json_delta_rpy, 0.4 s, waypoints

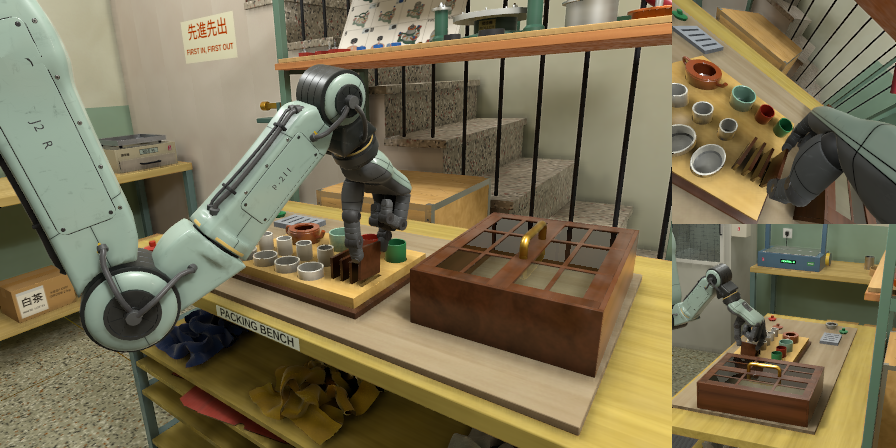R 473 -191 100, -8 2 -100, 98 -16 -8, 32, tips 19 21 148, 20 90 150, 8 54 77, -13 51 68. Base. Camera -151 -499 351, 82 49 -29, 50 -87 -5

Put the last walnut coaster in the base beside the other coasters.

{"arm": {"position": {"x": -0.8, "y": -1.3, "z": -0.1}, "rotation": {"roll": -0.1, "pitch": 0.0, "yaw": 0.0}, "grip": 0.15, "thumb": {"thumb_x": 0.8, "thumb_y": 8.7, "thumb_z": -1.0}, "index": {"index_x": 0.9, "index_y": -8.1, "index_z": -1.0}, "middle": {"middle_x": 0.0, "middle_y": -0.1, "middle_z": 0.2}, "ring": {"ring_x": 0.0, "ring_y": 0.0, "ring_z": -0.3}}}
